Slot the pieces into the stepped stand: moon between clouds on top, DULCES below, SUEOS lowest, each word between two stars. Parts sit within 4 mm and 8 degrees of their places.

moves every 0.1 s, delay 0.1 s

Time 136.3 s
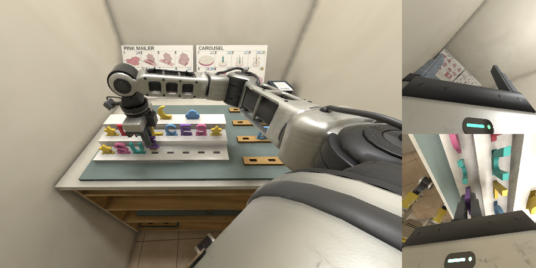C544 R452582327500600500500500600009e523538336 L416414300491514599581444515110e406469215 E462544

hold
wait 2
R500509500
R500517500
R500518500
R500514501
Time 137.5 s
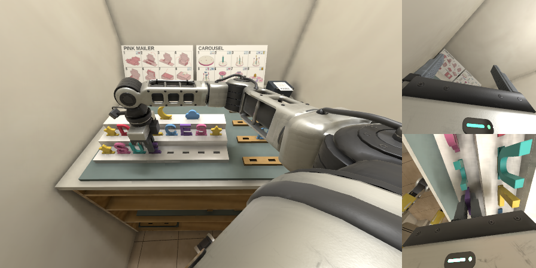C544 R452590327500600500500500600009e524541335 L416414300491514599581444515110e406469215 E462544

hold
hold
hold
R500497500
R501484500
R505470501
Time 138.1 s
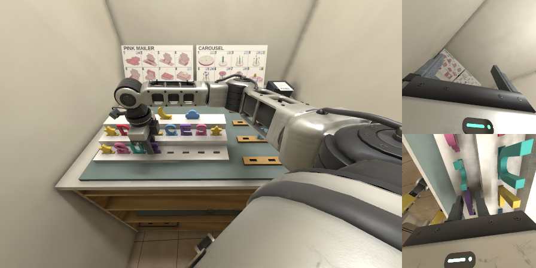C544 R452590327500600500500500600028e524540335 L416414300491514599581444515110e406469215 E462544

R520460504
R537458508e533477508
R551467510e549473507
R559479511e558482502
R564490512e563494495
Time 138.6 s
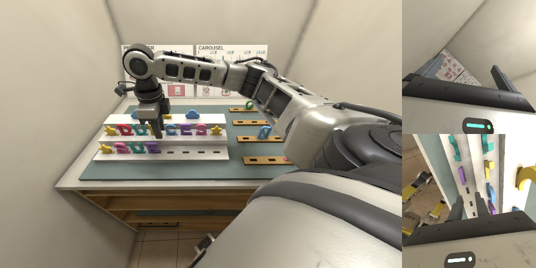C544 R469571330499600500500500600028e543529338 L416413300492514599581444515110e407469215 E462544

R565498512e565497489 Le500500499
R565503512
R565505512
R565506512
R564509512
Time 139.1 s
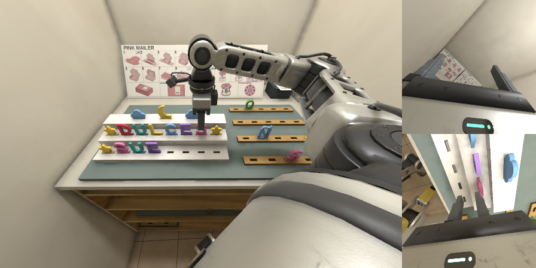C544 R504570336499600500500500600028e578528327 L416413300492514599581444515110e407469214 E462544

R564509512
R564509512
R564509512
R564509513
R562508512
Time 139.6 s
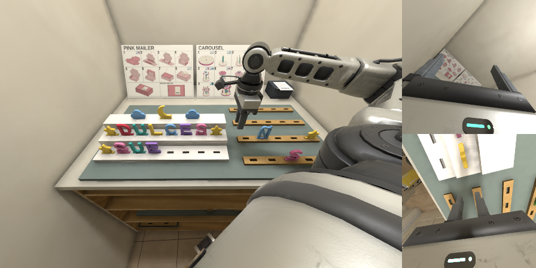C544 R538575343499600500500500600028e602523303 L416413300492514599581444515110e407469215 E462544

R557508511
R543506508
R528504505
R513502503
hold
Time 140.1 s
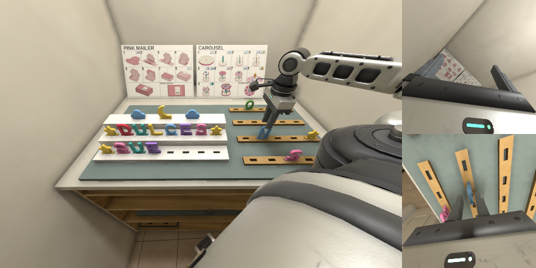C544 R561578347499600500500500600028e607519291 L416413300491514599581444515110e407469215 E462544

R500500500
hold
R500503500
R500518500
R500532500
R500532500
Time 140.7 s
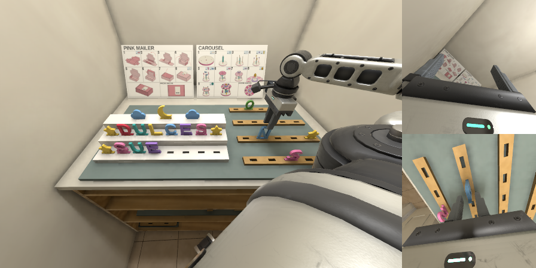C544 R562583347500600500500500600028e607519292 L416413300491514599581444515110e407469215 E462544

R500522500500500500472e498504505
R500511500
hold
R500502500
R500499500
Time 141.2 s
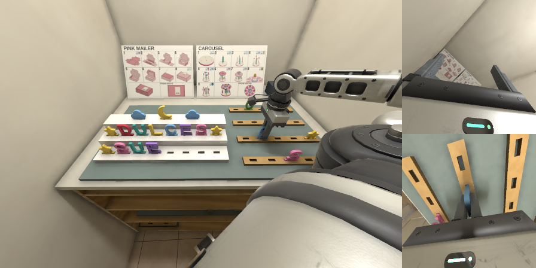C544 R562591347500600500500500600008e607520293 L416414300491514599581444515110e406469215 E462544

R500486500
R500469500
R499451500
R495441499
R480445495
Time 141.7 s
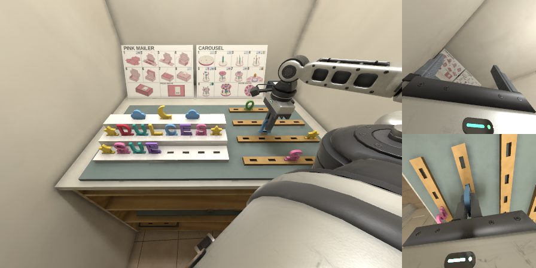C544 R561576347500600500500500600009e607519292 L416414300491514599581444515110e406469214 E462544

R462456491
R448472488
R439487487
R436498486
R435505486
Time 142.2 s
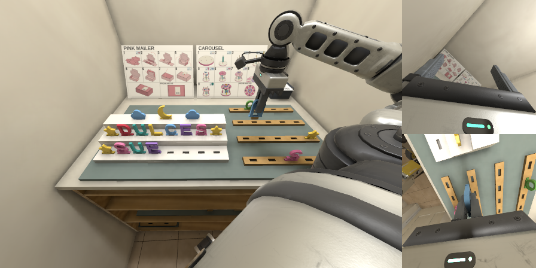C544 R537560342500600500500500600009e596524311 L416414300491514599581444515110e406469214 E462544

R436509486e456513544
R436511486e452512540
R437511486e447510535
R437512486e441510531
R437513486
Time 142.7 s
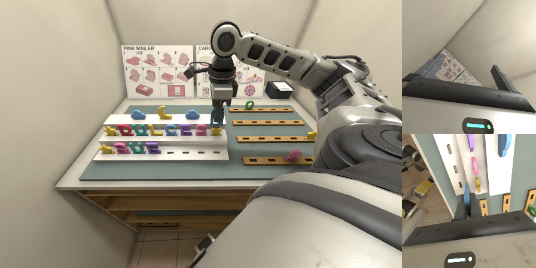C544 R503565335500600500500500600009e569531331 L416414300491514599581444515110e406470214 E462544

R438515486e441505519
R440519486e443501512 Le497499499
R445523488e449503507
R460527491e463510502
R476527495
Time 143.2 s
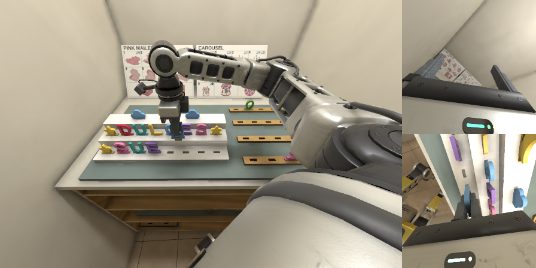C544 R472574328501600500500500600009e541533338 L415413300491514599581444515110e407469215 E462544

R490518498
R497509500
R500504501
hold
R501501500
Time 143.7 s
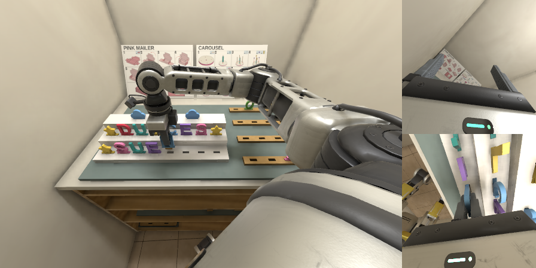C544 R468581327500600500500500600009e539536337 L416413300491514599581444515110e407469215 E462544

hold
hold
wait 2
R500509500
R500517500
R500518500
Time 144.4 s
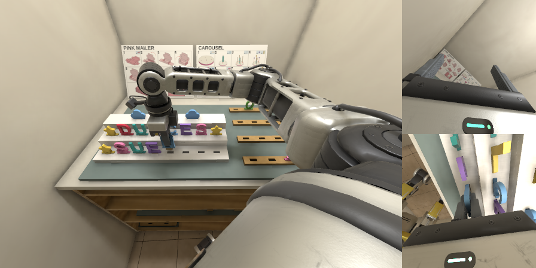C544 R468584327500600500500500600009e539538337 L416413300491514599581444515110e407469215 E462544

R500513500
R500508500
R500505500
hold
hold
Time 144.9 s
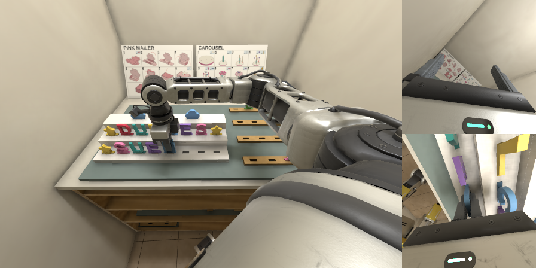C544 R468589327500600500500500600009e539540337 L416413300491514599581444515110e407469215 E462544

R500500500500500500519
hold
hold
hold
R500498500
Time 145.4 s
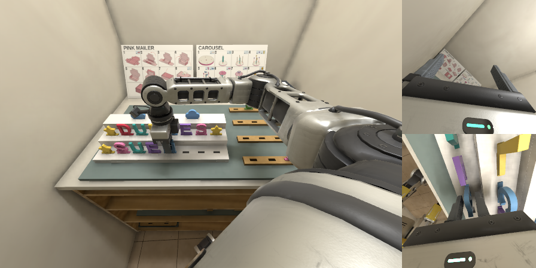C544 R468589327500600500500500600028e539540337 L416413300491514599581444515110e407469215 E462544

R501485501
R502469502
R509455508
R519449516
R532456526
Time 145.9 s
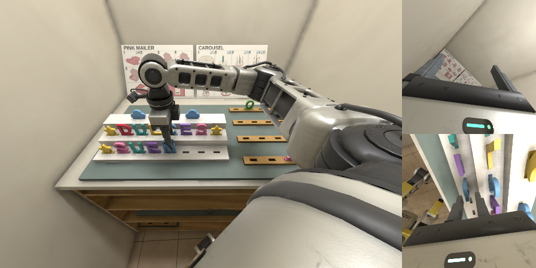C544 R472572330500600500500500600028e543532338 L416413300491514599581444515110e407469215 E462544

R541469534e537482497
R547483539
R549493541
R550502542
R549507542
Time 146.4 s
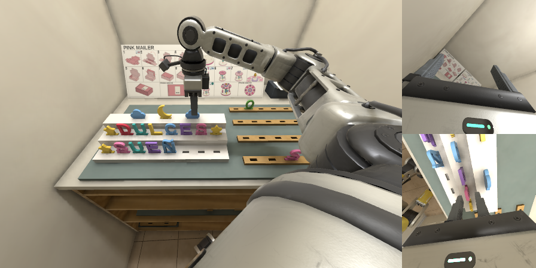C544 R497563351499600500500500600028e564528334 L416413300492514599581444515110e407469215 E462544

R549511541
R549513541
R548515541e523497488
R548516541e517498490
R548515541
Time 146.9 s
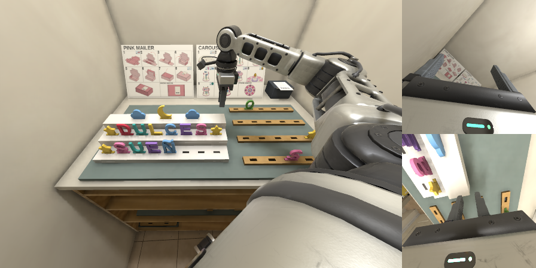C544 R523570373499600500500500600028e578528327 L416414300491514599581444515110e406469215 E462544

R548516540
R548516540
R548516540
R546516539
R541514536
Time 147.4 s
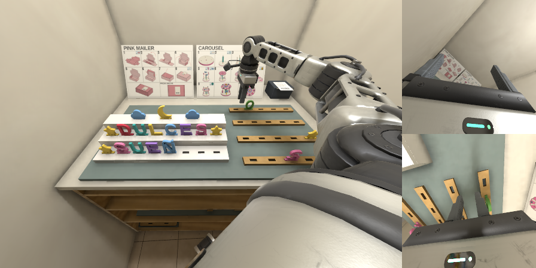C544 R549579393499600499500501600028e577530327 L416413300491514599581444515110e406469215 E462544

R531511528
R519507519
R509503510
hold
hold
